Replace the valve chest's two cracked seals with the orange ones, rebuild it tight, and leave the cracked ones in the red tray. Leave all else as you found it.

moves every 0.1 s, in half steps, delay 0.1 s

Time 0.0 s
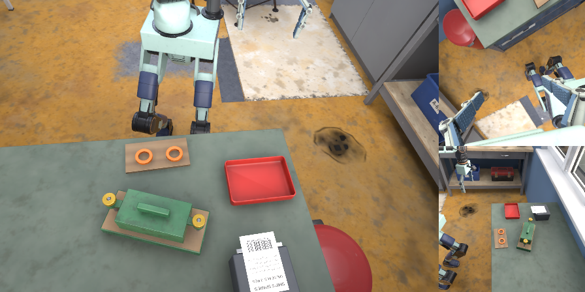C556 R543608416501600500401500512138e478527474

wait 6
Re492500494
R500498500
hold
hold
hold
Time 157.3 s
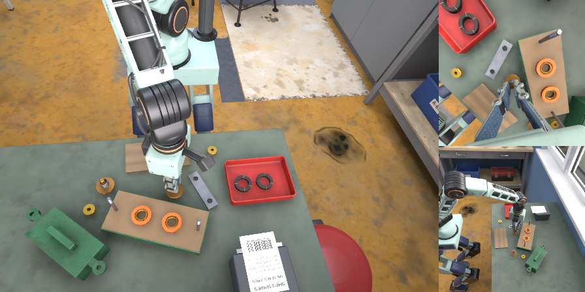C556 R487651323500600500480500402011e453542393

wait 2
R501486498
R500468496
R501450480e497498501
R502442461e497510485
R501452433
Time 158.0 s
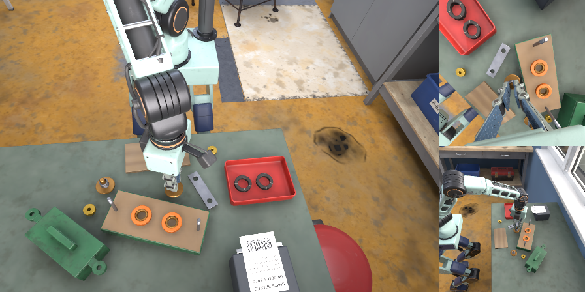C556 R488644319500600500480500402011e453541394

R504466417
R503486420
R503498437
R501510462
R501516485
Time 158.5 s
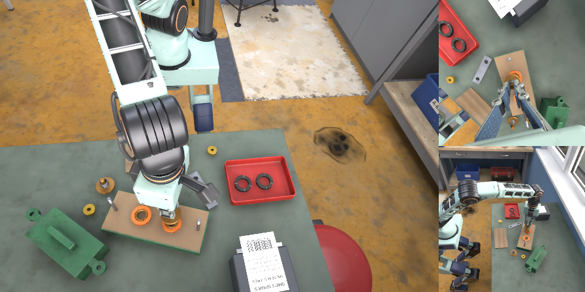C556 R489638301500600501481501402011e454551380

R501512498
R500506500
hold
hold
hold
hold
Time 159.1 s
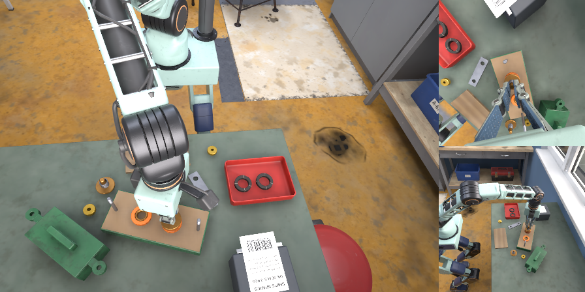C556 R489640300500600500481500402011e455552379

hold
R500506500
R503512499
R503516499
R500514500
hold
R500502500
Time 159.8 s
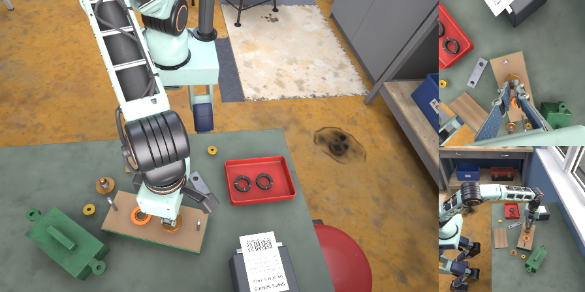C556 R489643300500600500481500402011e455553378

hold
hold
R500504500500500500519
hold
hold
hold
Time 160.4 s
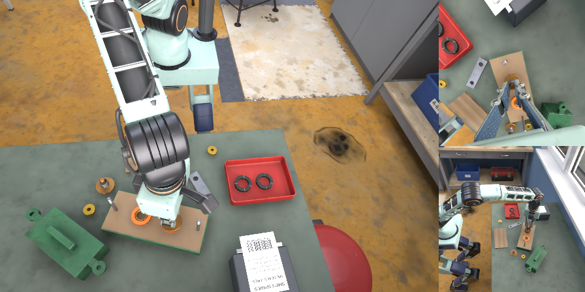C556 R489644300500600500481500402019e455553378

hold
hold
R500490500
R499472502
R485458508
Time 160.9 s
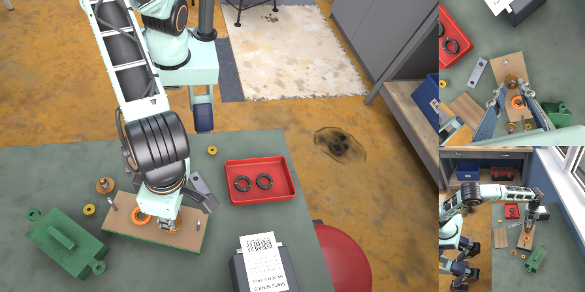C556 R489642300500600500481500402030e455553378

R460452520
R435460534
R415472547
R404484552e461466563
R404488552e465472561
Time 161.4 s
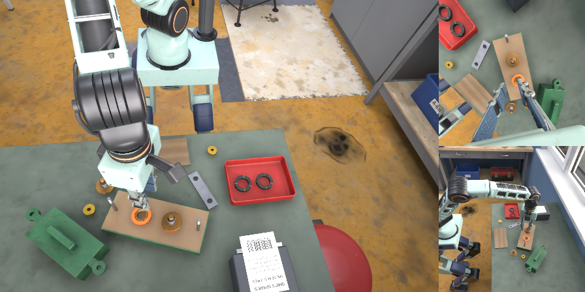C556 R473632308500600499480500402030e450545389

R410500548e473478553
R418520546e476484542
R426540539
R436552533
R451548526
